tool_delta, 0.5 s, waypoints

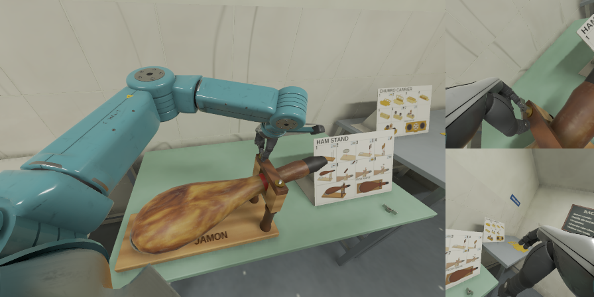R 590 230 119, 25 77 59, 72 -56 42, 90, tips 15 -6 124, 21 99 125, 4 99 125. L 133 320 396, -1 100 -2, 13 -1 -99, 14, tips 10 -24 124, 17 -63 124, 7 -43 70. Base. Head 33 37. Camera 616, 0 60 80, 100 0 0

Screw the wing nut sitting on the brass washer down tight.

R500501502500500500500t500500500i500500500m500500500 L505496502500501531486t510465487i503525489m500500494
